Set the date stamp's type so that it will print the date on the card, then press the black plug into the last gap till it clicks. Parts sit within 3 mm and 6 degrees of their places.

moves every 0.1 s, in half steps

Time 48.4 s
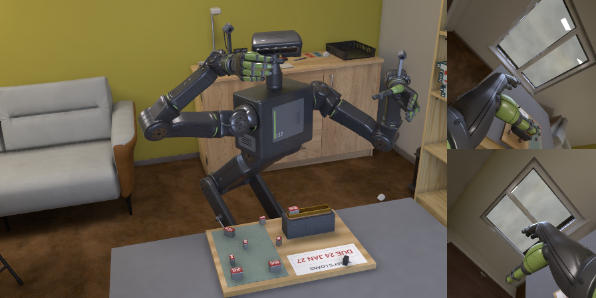C525 R530573542594501465466478409096t515488623i521606624m504606625r487607622l472604602e436628583 L624621576424508436436486575096t515512623i521394624m504394625r487393622l472396602e650685654

R502498502 L502498502
B500498497
B499493488
B497487475
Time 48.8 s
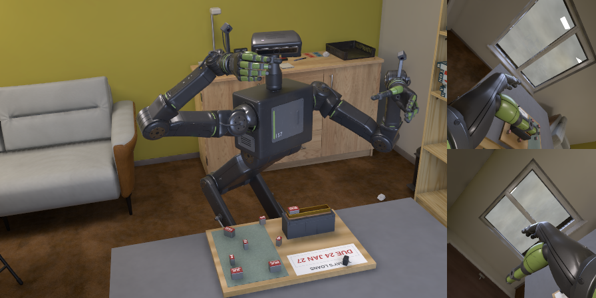C525 R526573542593501463464478409096t515488623i521606624m504606625r487607622l472604602e434628584 L621621573422508438437485577096t515512623i521394624m504394625r487393622l472396602e649684652

B496480462
B495474451
B494468442
B492464435
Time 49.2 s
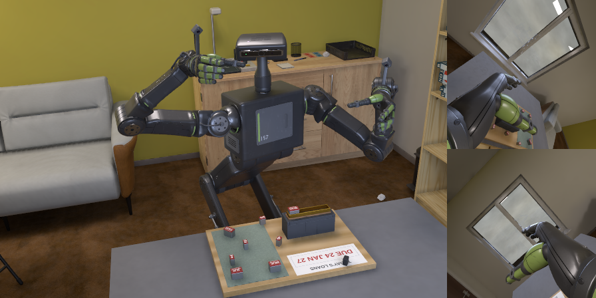C525 R495573540586501449450478416096t515488623i521606624m504606625r487607622l472604602e414628595 L594621557413508451450485585096t515512623i521394624m504394625r487393622l472396602e636684633

R496498504 B491462429
B491460425
B491459423
B490459424
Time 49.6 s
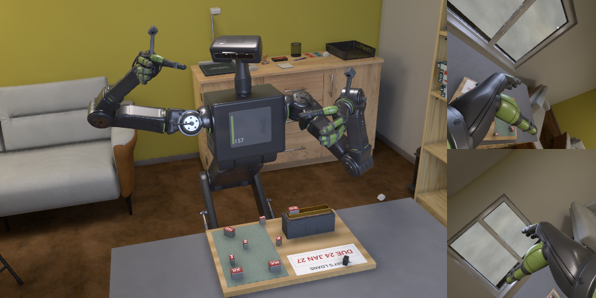C525 R450573547572501431432478430096t515488623i521606624m504606625r487607622l472604602e384628618 L551621540404508472471486595096t515512623i521394624m504394625r487393622l472396602e609684606

B491460426
B492463431
B493466437
B493471445
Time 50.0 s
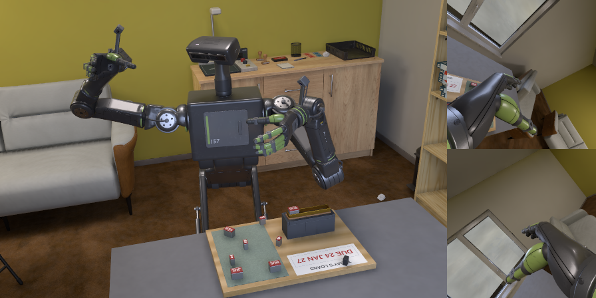C525 R413573562556501417420478445096t515488623i521606624m504606625r487607622l472604602e362628646 L510621535401508492490486598096t515512623i521394624m504394625r487393622l472396602e579684586

B495476455
B497482466
B498488479
B499495491
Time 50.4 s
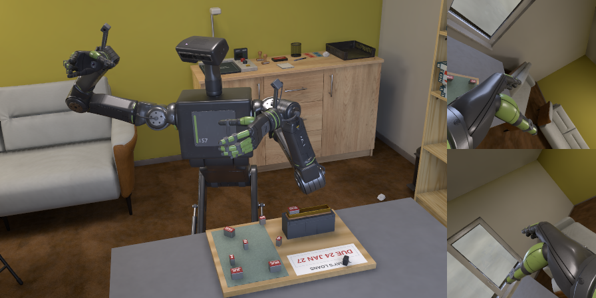C525 R397573571549501413415478452096t515488623i521606624m504606625r487607622l472604602e353627662 L491621535400508501499486599096t515512623i521394624m504394625r487393622l472396602e563685579

hold
hold
hold
hold
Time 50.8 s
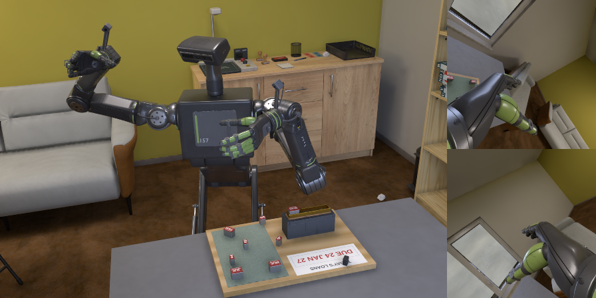C525 R398573571549501413415478452096t515488623i521606624m504606625r487607622l472604602e353628662 L492621535400508500499486599096t515512623i521394624m504394625r487393622l472396602e562684579

hold
hold
hold
hold
hold
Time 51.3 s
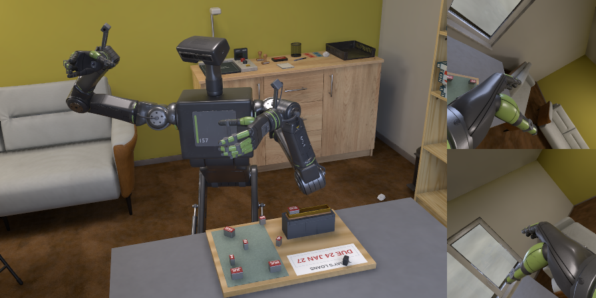C525 R398573571549501413415478452096t515488623i521606624m504606625r487607622l472604602e353628662 L492621535400508500499486599096t515512623i521394624m504394625r487393622l472396602e562684579

Li498500500m500512501r500507501l500501500
Li496500500m500543488r500533498l502518507
Li495500500m501558464r502561474l505549500
Lm502542455r502553453l507562474
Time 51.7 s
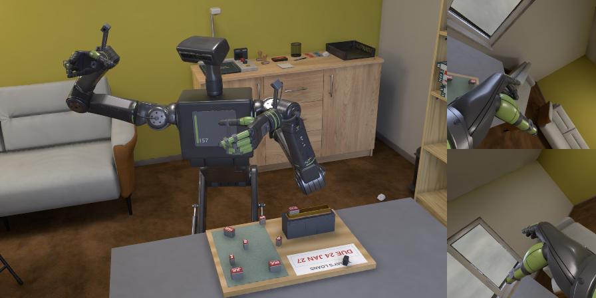C525 R398573571549501413415478452096t515488623i521606624m504606625r487607622l472604602e353628662 L492621535400508500499486599076t515512623i517395624m505448601r487446607l474434607e562684579

Li498500500m502518467r504528453l505542454
Lm501504486r502506474l503515462
Lm500502493r500501492l500499483
Lr500500495l501499494
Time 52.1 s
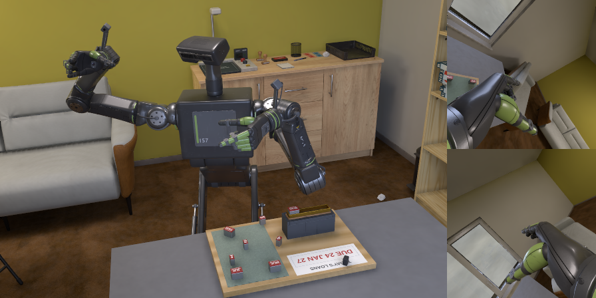C525 R398573571549501413415478452096t515488623i521606624m504606625r487607622l472604602e353628662 L492621535400508500499486599072t515512623i515395624m506457576r490460570l478461563e562684579

L506500500498500498500t500490501i500510501m500500497l500499496
L512504501496502492500t500488501i500511501r500500497
L522510499493504486500t500486501i500514501l500500499
L532516496489506477500t500488500i500513500
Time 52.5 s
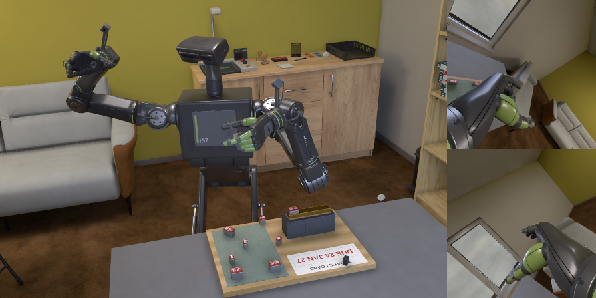C525 R398573571549501413415478452096t515488623i521606624m504606625r487607622l472604602e353628662 L495623535401516502500490599051t515498624i515409625m506456574r490460566l478461559e565683579

L540520494485506471500t500487500i500513500
L542522496486506469500t500488500i500512500
L542524496486508467500t500489500i500512500
L542526496484508465500t500490500i500505500
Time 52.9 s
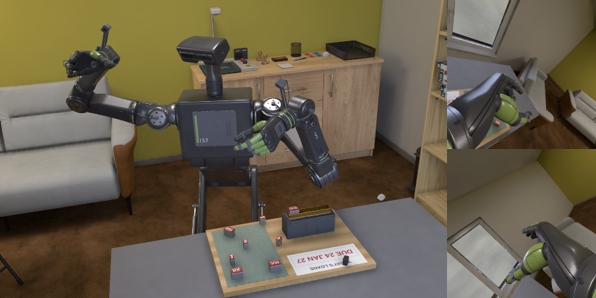C525 R398573571549501413415478452096t515488623i521606624m504606625r487607622l472604602e353628662 L504629534408540504505500600028t515483624i515425625m506456574r490460566l479461560e573680581

L542524496484508467500t500497500i500505500
L542524496484508467500t500498500
L542526496484508467500
L542524496484508467500t501488498i501512498m500500498r500499498l500500499
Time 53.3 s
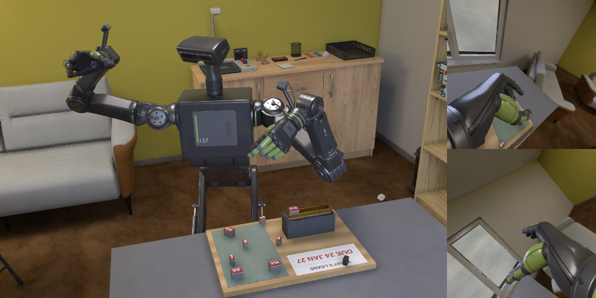C525 R398573571549501413415478452096t515488623i521606624m504606625r487607622l472604602e353628662 L513636533421562503512510599023t515480624i516429625m506456574r490460566l479461560e579676583

L540524496484508467500t500496499i500504499m500500499r500500499l501500500
L540524496484506467500t499501500i499497500m500500501
L540526498486506465500m500500501r500500501l500500501
L540526498486508465500
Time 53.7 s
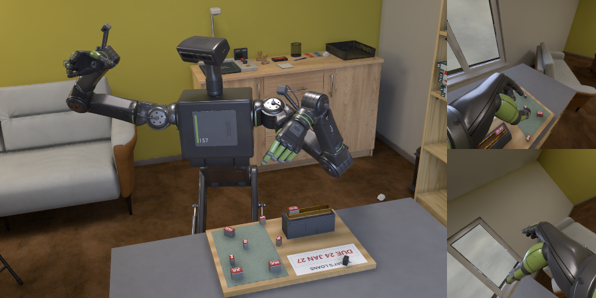C525 R398573571549501413415478452096t515488623i521606624m504606625r487607622l472604602e353628662 L523642532440580499521517596021t515478624i515429625m506456574r490460566l479461560e585673586

L540526498484508467500t500501500
L538526496484508467500
L538528496484508467500
L538528498484508467500
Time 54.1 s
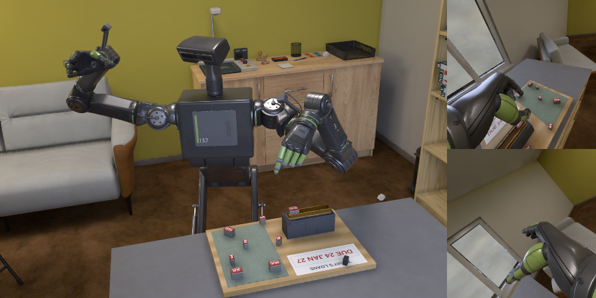C525 R398573571549501413415478452096t515488623i521606624m504606625r487607622l472604602e353628662 L532649531461592492532522592021t515478624i515428625m506456574r490460566l478461560e590671589

L538528498484506467500
L540528498486506467500
L538528498486508467500
L538528498484508467500
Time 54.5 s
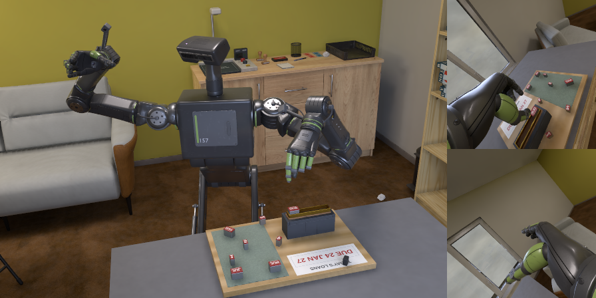C525 R398573571549501413415478452096t515488623i521606624m504606625r487607622l472604602e353628662 L541656530484597483543523587021t515478624i515428625m506456574r490460566l478461560e595670594

L538528498484508467500
L536526500486508469500
L530524498487506473500
L522516499491504482500
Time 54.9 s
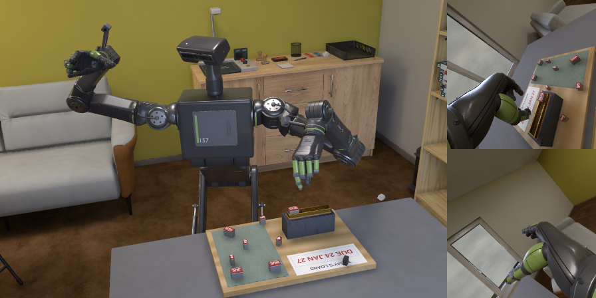C525 R398573571549501413415478452096t515488623i521606624m504606625r487607622l472604602e353628662 L549661529504596473552521583021t515478624i515428625m506456574r490460566l478461560e599671600

L514510499495502490500
hold
hold
hold
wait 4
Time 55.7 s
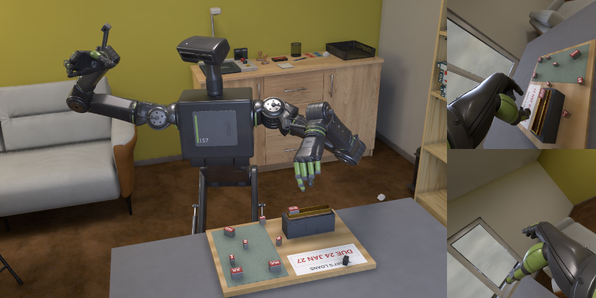C525 R398573571549501413415478452096t515488623i521606624m504606625r487607622l472604602e353628662 L551662529506596471553521582021t515478624i515428625m506456574r490460566l478461560e601671601

L486504505
L472510509500504498500
L459524512502514494500
L451534514504524492500
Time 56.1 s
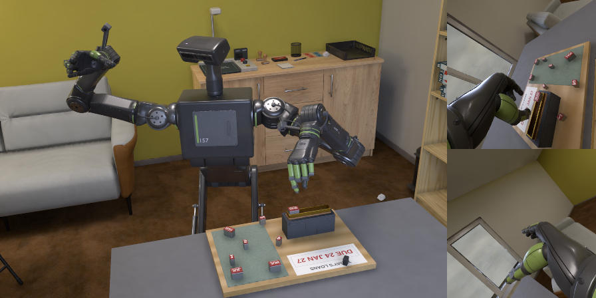C525 R398573571549501413415478452096t515488623i521606624m504606625r487607622l472604602e353628662 L545665531507596471557520579021t515478624i515428625m506456574r490460566l478461560e599672600

L451540514504530490500
L455540514503534488500
L457538514503536488500
L457538514503536488500
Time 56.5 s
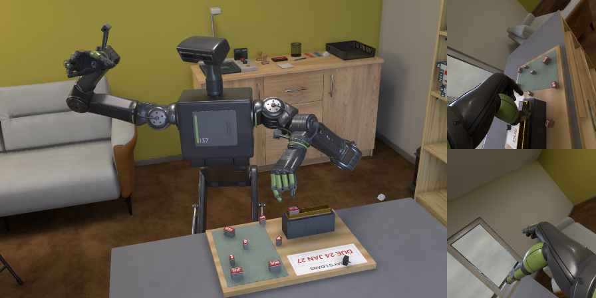C525 R398573571549501413415478452096t515488623i521606624m504606625r487607622l472604602e353628662 L535674534508596472576512563021t515478624i515428625m506456574r490460566l478461560e596675598

L455540514501536486500
L457540514501536486500
L457540514501534488500
L457542514499530490500
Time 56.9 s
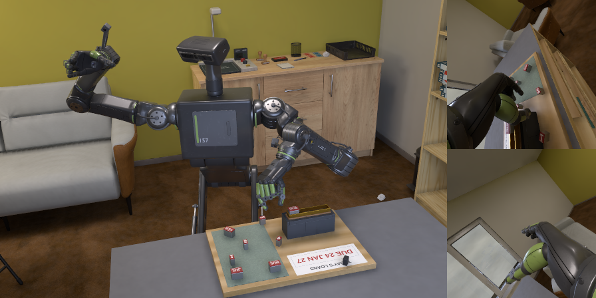C525 R398573571549501413415478452096t515488623i521606624m504606625r487607622l472604602e353628662 L525683537510595471591503541021t515478624i515428625m506456574r490460566l478461560e592679595

L463538512498520494500
L474528509500510498500
L486514505
hold
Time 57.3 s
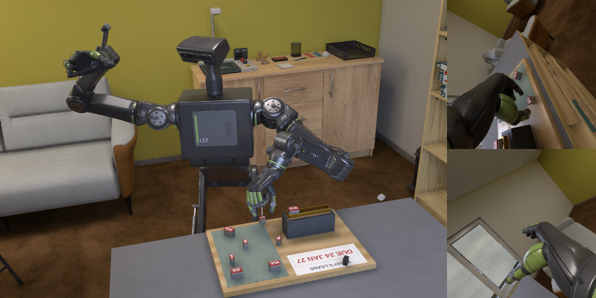C525 R398573571549501413415478452096t515488623i521606624m504606625r487607622l472604602e353628662 L519689538510595469595500531021t515478624i515428625m506456574r490460566l478461560e590682595

hold
hold
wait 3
L504498498
hold
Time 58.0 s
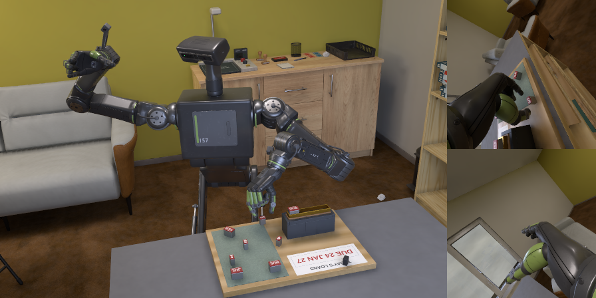C525 R398573571549501413415478452096t515488623i521606624m504606625r487607622l472604602e353628662 L519689538510595469595500532021t515478624i515428625m506456574r490460566l478461560e590682595

L502498500
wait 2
L500508502t500496500i500504500
L498518502
L498520502t500496500i500504500
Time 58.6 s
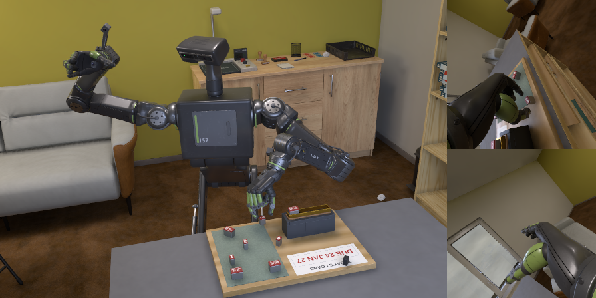C525 R398573571549501413415478452096t515488623i521606624m504606625r487607622l472604602e353628662 L519691538510595469595500532017t515476624i515431625m506457574r490460566l478461560e590683595

L498516500500502500500t500497500i500504500
L500510500t500497500i500504500
Lt500497500i500504500
Lt500497500i500504500
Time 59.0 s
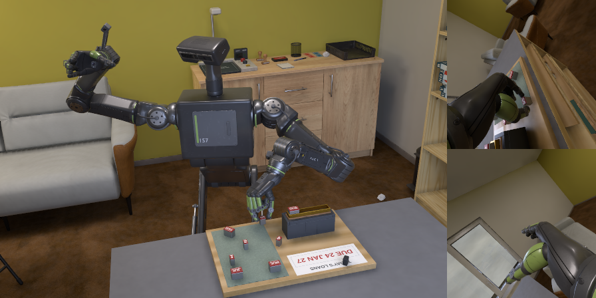C525 R398573571549501413415478452096t515488623i521606624m504606625r487607622l472604602e353628662 L519693539510595469595500531011t515472624i515435625m506457574r490460566l478461560e590684596

Lt500497500i500504500
Lt500497500i500504500
Lt500502500i500505500
Lt500501500i500501500
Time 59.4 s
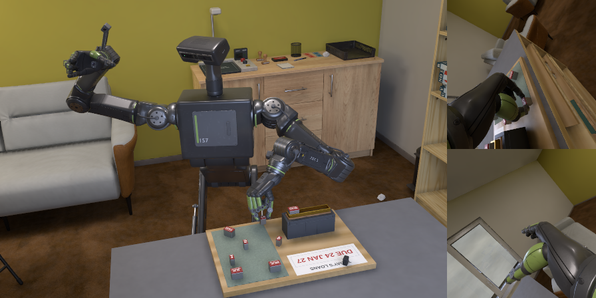C525 R398573571549501413415478452096t515488623i521606624m504606625r487607622l472604602e353628662 L519693539510595469595500531008t515470624i515439626m506457574r490460566l478461560e590684596

Lt500495499i500504499r500500499l500500499
Lt501490498i501507497m500500497r500500497l501500497
Lt501488497i502510496
Lt501490497m500500497r500500497l501499497
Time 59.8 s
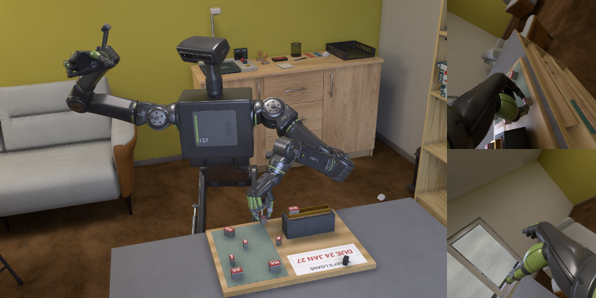C525 R398573571549501413415478452096t515488623i521606624m504606625r487607622l472604602e353628662 L519693539510595469595500531006t515469624i516441625m506456572r490460564l479461557e590684596

Lt501489497i502510497m500500497r500500497l501500497
Lm500500497r500500497l500500498
L500498500m500500497r500500497l500500498
L502484500
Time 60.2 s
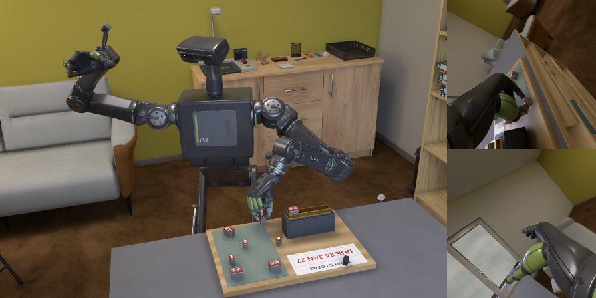C525 R398573571549501413415478452096t515488623i521606624m504606625r487607622l472604602e353628662 L519693538510595469595500531006t515469624i516441625m506456568r490460560l479460555e590684596

L504468500498496500500m500500497r500499497l500499498
L506458498498486504500
L506456498498476506500m500500497l500499498
L510460499498470508500m500500497r499499498
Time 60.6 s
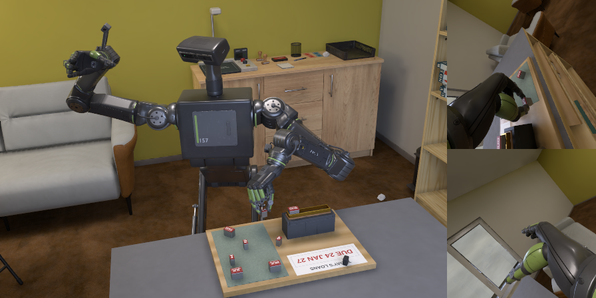C525 R398573571549501413415478452096t515488623i521606624m504606625r487607622l472604602e353628662 L520686538511594469592502540006t515469624i516441625m506456565r490459558l479459552e590681594

L510466497496466508500
L512472495496464508500
L512476495496464508500m500499499r500498499l500499499
L516476495496464506500
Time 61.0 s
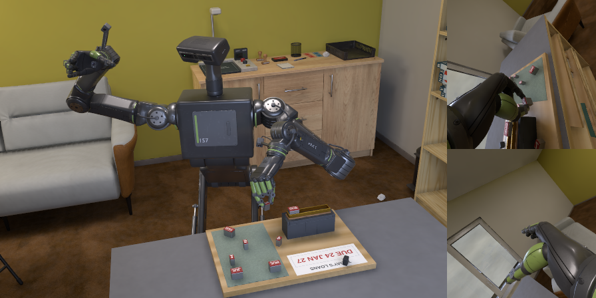C525 R398573571549501413415478452096t515488623i521606624m504606625r487607622l472604602e353628662 L522679537513594469578509562006t515469624i516441625m506456563r490458556l478459551e589679593

L518478493494466506500
L518480493494466506500
L520482493494464506500
L520484491494464506500
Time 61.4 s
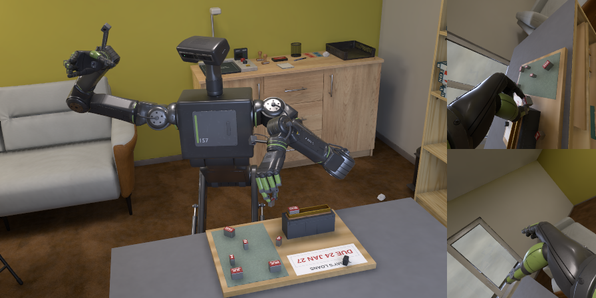C525 R398573571549501413415478452096t515488623i521606624m504606625r487607622l472604602e353628662 L526675535518594469558515580006t515469624i516441625m506455562r490457555l478458551e589678591

L522486491494466504500
L524488491494466504500
L524488491492464504500
L525490489492464502500
